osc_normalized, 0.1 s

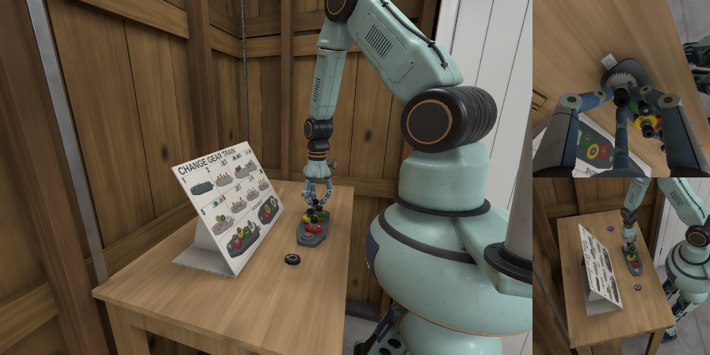R 272 -258 68, 0 0 -100, -41 91 0, 28, tips 0 -22 146, 19 11 146, -20 12 147. Base. Camera 154 580 404, 33 -90 -29, -94 -34 -2

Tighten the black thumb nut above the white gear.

[0.000, 0.000, 0.000, 0.000, 0.000, 0.000, 0.67, 0.000, 0.021, 0.000, -0.027, -0.010, 0.000, 0.019, -0.012, 0.000, 0.000, 0.000, 0.000]
